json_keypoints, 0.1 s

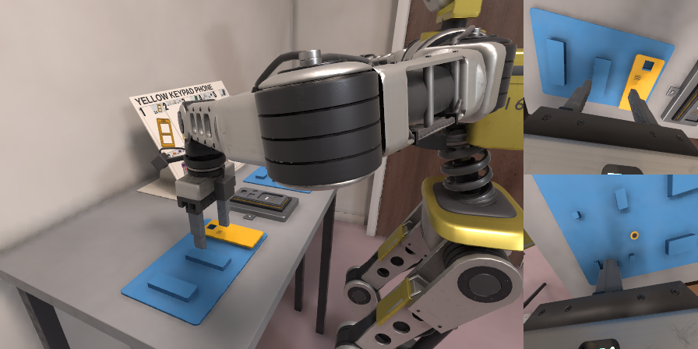R 336 -229 14, 0 0 -100, 99 -13 0, 0. L 415 299 53, 0 0 -100, -9 -100 0, 66. Base. Camera 157 700 362, 33 -86 -39, -93 -35 -2
{"right": {"points": [336.3, -228.1, 133.9, 326.3, -227.4, 13.9, 346.2, -229.9, 13.9]}, "left": {"points": [414.5, 299.1, 172.7, 411.0, 255.5, 52.9, 418.5, 341.7, 52.5]}, "base": [0.0, 0.0, 0.000]}

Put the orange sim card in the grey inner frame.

{"right": {"points": [335.7, -227.9, 129.7, 326.0, -226.9, 9.7, 345.8, -229.5, 9.7]}, "left": {"points": [414.5, 299.2, 172.4, 411.0, 255.6, 52.6, 418.5, 341.7, 52.2]}, "base": [0.1, -0.1, 0.000]}
